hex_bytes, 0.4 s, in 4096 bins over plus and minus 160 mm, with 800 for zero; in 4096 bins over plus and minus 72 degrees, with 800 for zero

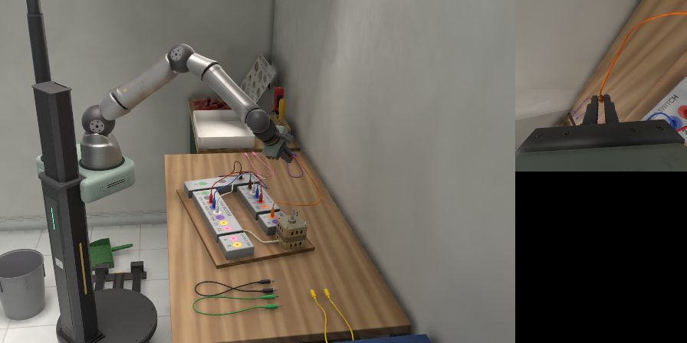R 150 754 1702, 53 74 41, -37 64 -67, 10. Base. Camera 1805, 2 43 90, 100 -5 0

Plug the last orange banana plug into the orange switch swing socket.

804A3B63A77D85C4B6FF1800800800
